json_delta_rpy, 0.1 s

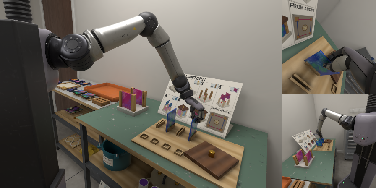R 164 -656 104, -1 0 -100, -64 -77 0, 1, tips 13 35 104, 17 48 105, 3 48 104, -9 34 56. Base. Camera -489 -350 438, 95 -6 -31, -5 -100 4

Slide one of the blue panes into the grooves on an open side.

{"arm": {"position": {"x": 0.4, "y": 0.1, "z": 4.9}}}
